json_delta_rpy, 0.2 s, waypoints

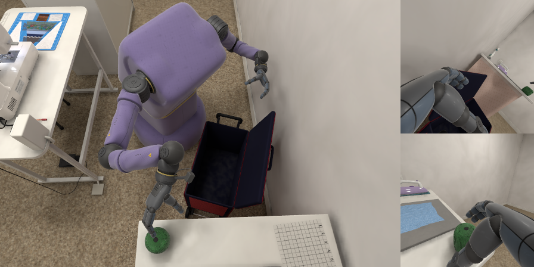R 691 -526 913, 61 -25 -75, -16 -97 20, 83, tips 17 -11 104, 26 92 106, 7 92 106. L 525 194 715, -3 -99 -15, -99 1 11, 83, tips 17 11 104, 26 -92 107, 7 -92 107. Camera 823 -517 1635, -32 33 -89, 73 68 0

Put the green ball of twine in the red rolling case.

{"right": {"position": {"x": -12.7, "y": -9.5, "z": -0.9}, "rotation": {"roll": 1.4, "pitch": 0.1, "yaw": -5.0}, "thumb": {"thumb_x": 0.0, "thumb_y": -0.6, "thumb_z": -0.6}, "index": {"index_x": 0.0, "index_y": -0.1, "index_z": 0.5}, "middle": {"middle_x": 0.0, "middle_y": 0.2, "middle_z": 0.0}}, "left": {"position": {"x": -0.1, "y": 0.2, "z": 0.3}}}
